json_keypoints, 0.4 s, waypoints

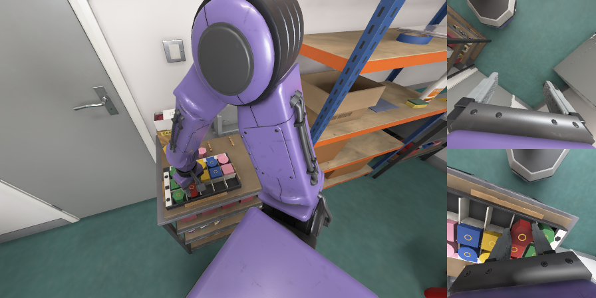R 380 -211 848, 0 0 -100, 4 100 0, 43. L 429 402 1100, 0 0 -100, 0 100 0, 94. Base. Head -50 47. Camera 101 -62 1380, 44 -53 -73, -77 -64 0
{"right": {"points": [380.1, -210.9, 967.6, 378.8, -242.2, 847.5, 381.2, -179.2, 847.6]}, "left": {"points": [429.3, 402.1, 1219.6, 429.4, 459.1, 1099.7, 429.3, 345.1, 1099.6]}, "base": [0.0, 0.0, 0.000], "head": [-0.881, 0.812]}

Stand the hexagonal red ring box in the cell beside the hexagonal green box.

{"right": {"points": [378.2, -210.8, 944.6, 377.6, -239.4, 824.6, 379.6, -181.6, 824.7]}, "left": {"points": [429.2, 402.1, 1219.7, 429.2, 459.1, 1099.7, 429.2, 345.1, 1099.7]}}
